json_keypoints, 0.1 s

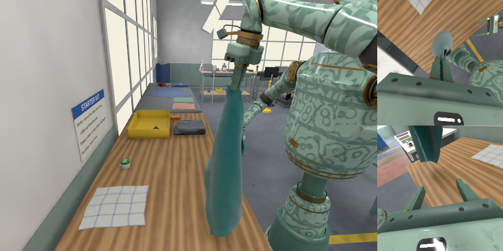R 362 -174 1008, 44 82 -37, 88 -47 0, 77. L 472 142 1411, 12 -16 -98, -81 -58 0, 4. Base. Camera 665 749 1518, -8 -93 -36, -100 8 2
{"right": {"points": [309.1, -272.1, 1051.7, 318.7, -150.8, 1007.5, 404.7, -196.5, 1007.9]}, "left": {"points": [457.7, 161.7, 1528.6, 461.9, 135.1, 1411.0, 481.3, 148.9, 1411.0]}, "base": [0.0, 0.0, 0.000]}

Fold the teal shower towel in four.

{"right": {"points": [309.2, -272.0, 1051.7, 318.8, -150.7, 1007.4, 404.8, -196.4, 1007.8]}, "left": {"points": [457.6, 161.8, 1528.8, 462.6, 135.7, 1411.3, 480.3, 148.3, 1411.2]}}
